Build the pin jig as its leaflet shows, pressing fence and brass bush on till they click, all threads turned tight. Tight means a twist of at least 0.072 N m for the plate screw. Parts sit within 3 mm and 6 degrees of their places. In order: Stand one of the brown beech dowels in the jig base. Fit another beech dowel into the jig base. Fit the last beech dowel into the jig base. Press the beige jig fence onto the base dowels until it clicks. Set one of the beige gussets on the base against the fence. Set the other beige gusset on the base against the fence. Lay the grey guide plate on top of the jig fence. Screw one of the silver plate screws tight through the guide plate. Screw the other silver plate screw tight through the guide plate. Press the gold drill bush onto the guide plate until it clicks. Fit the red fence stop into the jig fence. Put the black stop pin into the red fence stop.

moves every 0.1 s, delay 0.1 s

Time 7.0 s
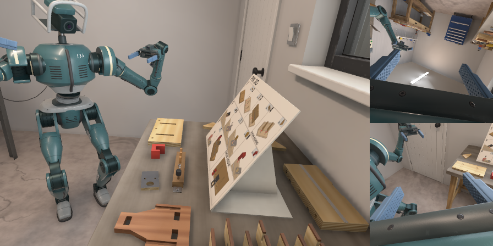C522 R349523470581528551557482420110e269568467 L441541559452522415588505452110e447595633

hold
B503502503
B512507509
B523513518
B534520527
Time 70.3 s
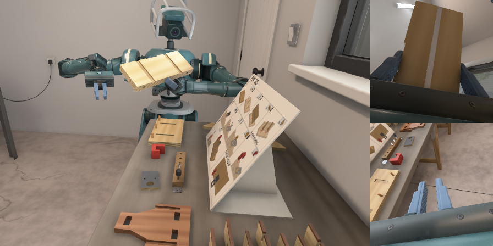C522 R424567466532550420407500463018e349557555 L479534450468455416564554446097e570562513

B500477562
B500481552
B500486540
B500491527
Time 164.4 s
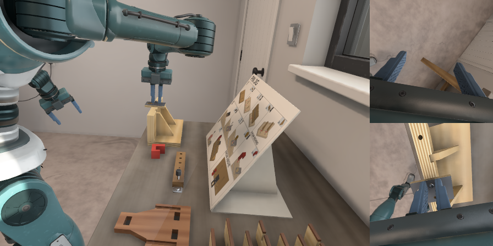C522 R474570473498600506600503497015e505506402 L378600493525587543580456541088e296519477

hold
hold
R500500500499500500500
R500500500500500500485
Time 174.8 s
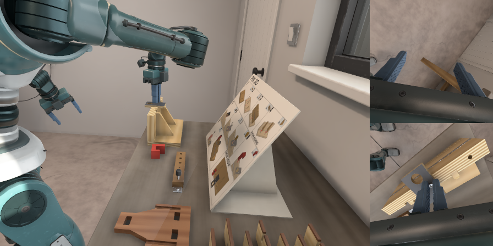C522 R474570473500600500550500586008e503513403 L378599493525587543580456541088e296519477

hold
hold
R499500500500499500510
R500500500500499500507
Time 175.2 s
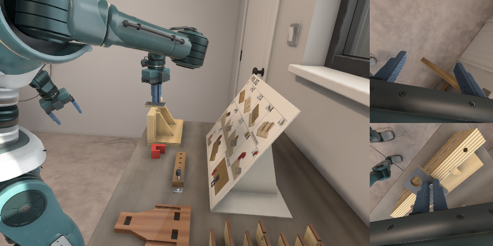C522 R474570473500600500559500581008e503514403 L378599493525587543580456541088e296519477

R500500500
hold
R500500500500497500500
R500500500500478500500
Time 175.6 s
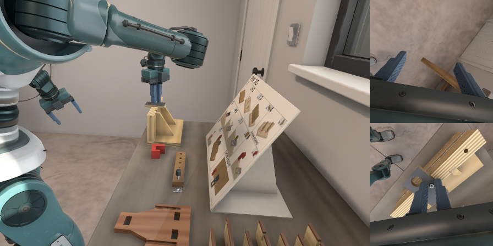C522 R474570473500600500558500581015e503514403 L378599493525587543580456541088e296519477

R500500500500457500500
R501500500500447500500e502493500
R500500500500446501500
R500500500499446501500
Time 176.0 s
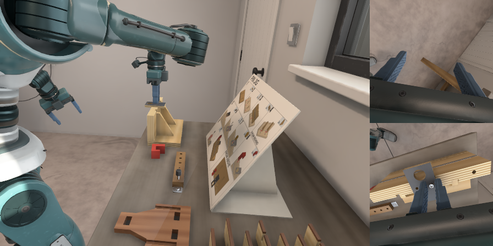C522 R474570473500600501489499599015e503512403 L378599493525587543580456541088e296519477

R500499500499446500500
R500499500500446500500e501493501
R500500500500445500500
R501501500500445500500
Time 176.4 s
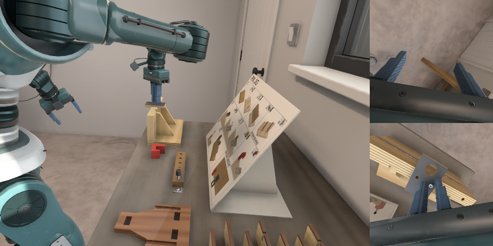C522 R474570473500600500427500568015e503510403 L378600493525587543580456541088e296519477

R500500500499446500500
R500500500499446500500
R499500500500446500500e500493502
R500500500500446500500
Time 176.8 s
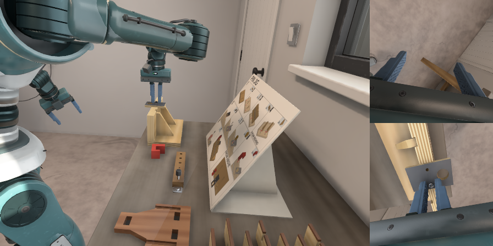C522 R474570473500600500400500492015e503509404 L378599493525587543580456541088e296519477

R501500500499445500500
R500500500499446501500
R500500500500446501500
R500500500500446500500e501497499
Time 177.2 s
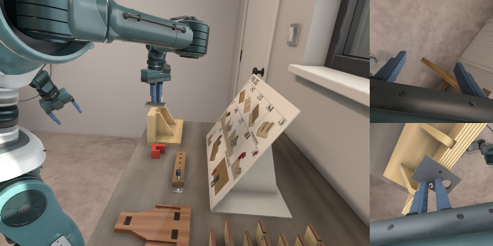C522 R474570473499600500437500422015e504508404 L378599493525587543580456541088e296519477

R500500500500445500500
R500499500500445500500
R500500500500446500500e500495501
R500500500499446500500
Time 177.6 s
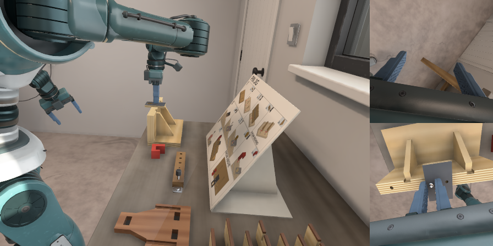C522 R474570472500600500514500401015e504507404 L378599493525587543580456541088e296519477

R500500500499446500500
R500500500500446500500
R500500500500446500500
R500500500500445500500e500497501
